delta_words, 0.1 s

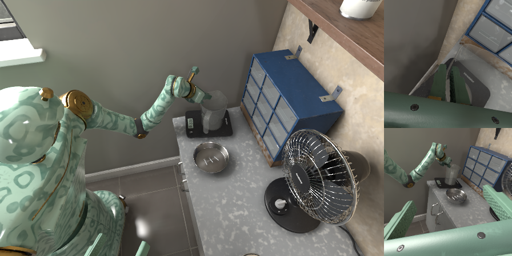R -149 507 88, 30 17 94, 89 -41 -21, 110. L 71 688 723, 65 64 42, 59 -8 -80, 8. Camera 1474, 0 79 62, 100 0 0

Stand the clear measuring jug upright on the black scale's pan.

R right 1 L right 1 down 4 tipaway 0 close 8
